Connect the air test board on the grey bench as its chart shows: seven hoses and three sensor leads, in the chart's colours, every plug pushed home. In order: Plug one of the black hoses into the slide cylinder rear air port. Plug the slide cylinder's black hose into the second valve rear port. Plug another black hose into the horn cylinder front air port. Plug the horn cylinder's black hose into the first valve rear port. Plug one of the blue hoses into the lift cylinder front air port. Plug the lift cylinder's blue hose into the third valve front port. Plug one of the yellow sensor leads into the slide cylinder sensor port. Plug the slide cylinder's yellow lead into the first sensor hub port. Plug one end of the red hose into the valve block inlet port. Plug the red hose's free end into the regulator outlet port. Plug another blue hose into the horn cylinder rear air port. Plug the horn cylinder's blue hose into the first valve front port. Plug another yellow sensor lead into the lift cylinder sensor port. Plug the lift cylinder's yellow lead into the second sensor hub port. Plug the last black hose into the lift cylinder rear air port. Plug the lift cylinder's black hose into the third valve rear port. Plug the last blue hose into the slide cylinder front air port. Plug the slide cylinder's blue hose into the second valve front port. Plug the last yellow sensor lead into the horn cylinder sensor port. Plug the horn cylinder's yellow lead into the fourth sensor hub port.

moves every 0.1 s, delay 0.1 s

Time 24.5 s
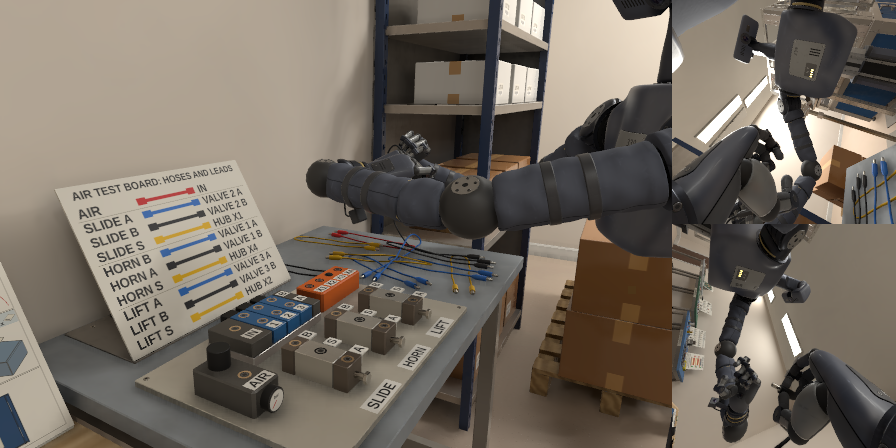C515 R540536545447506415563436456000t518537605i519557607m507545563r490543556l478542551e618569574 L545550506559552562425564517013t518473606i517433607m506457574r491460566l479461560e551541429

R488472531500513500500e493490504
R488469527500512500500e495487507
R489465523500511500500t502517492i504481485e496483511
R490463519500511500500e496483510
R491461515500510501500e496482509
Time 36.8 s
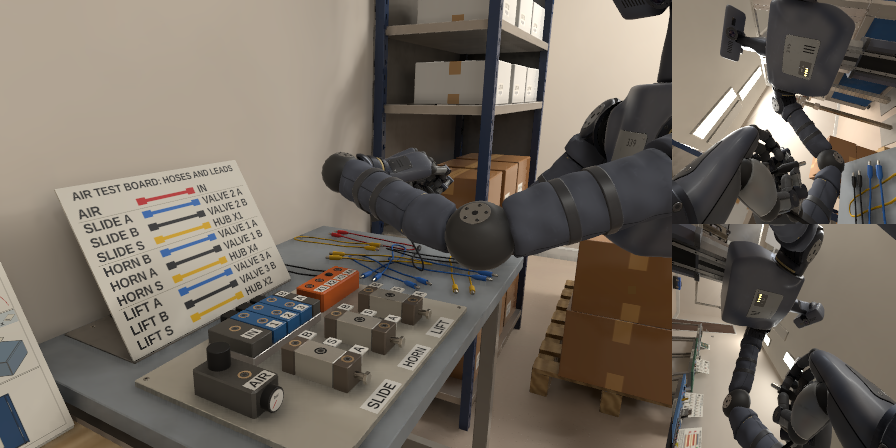C515 R550550495492505400576436490000t518536606i519556607m507545563r490543556l478542551e606584543 L549548500550556566420559510010t518471606i518435607m506457574r491460566l479461560e550547412

Lt500497500i501504500
Li501504500
Lt500498500i500504500
Lt500498500i500504500
Lt500497500i500504500
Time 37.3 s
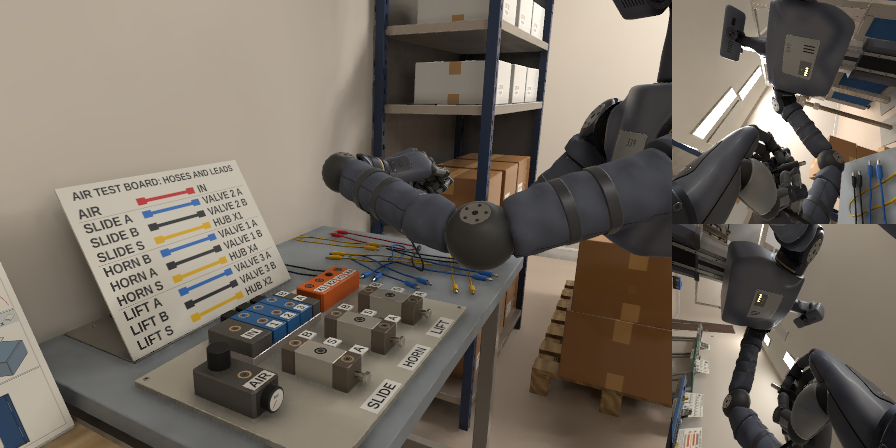C515 R550550495492505400576436490000t518536606i519556607m507545563r490543556l478542551e606584543 L550548500550556566420559510003t518467606i519441607m506457574r491460566l479461560e550547412

Lt500502500i501505500
Lt500497498i500504498l500500499
Lt501488494i502511494m500500497r500500497l500500498
Lt502480489i503517488l500500497
Rt500513494i503485489 Lt502479487i504519486m500500497
